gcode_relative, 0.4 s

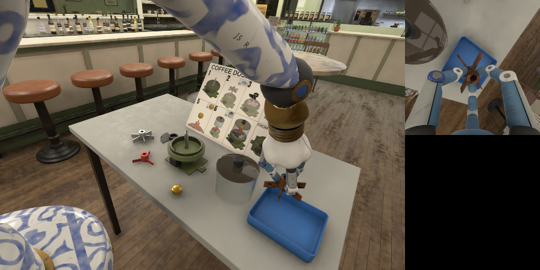R 592 -145 956, 33 -7 -94, 27 -95 17, 24, tips 0 -20 147, 17 10 146, -18 10 146. Base. Camera 220 -279 1280, 55 65 -53, 78 -62 4

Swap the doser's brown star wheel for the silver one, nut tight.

G91 G1 X6.4 Y-28.7 Z-53.9 A-0.2 B-0.3 C-4.5 S9.2
